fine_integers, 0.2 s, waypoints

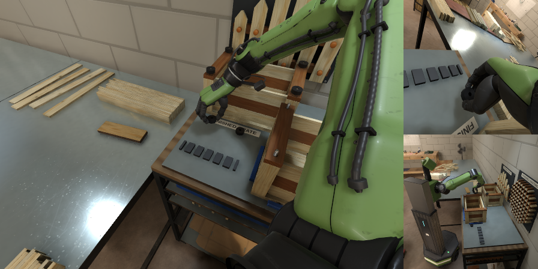R 489 -350 931, 4 0 -100, 38 92 2, 24, tips 15 26 124, 24 65 125, 6 64 125, -10 42 56. Base. Head -35 47. Camera 115 -46 1364, 56 -39 -73, -58 -82 0
48915,-34998,93122,6020,30412,115,2358,1497,2603,12396,2360,6510,12519,634,6412,12476,-987,4216,5592,0,0,0,-6135,8190

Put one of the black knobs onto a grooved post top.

48759,-35022,93251,5784,30449,134,883,1585,3871,12056,2277,5913,12370,607,5841,12283,-985,4219,5584,4,0,-1,-6127,8191
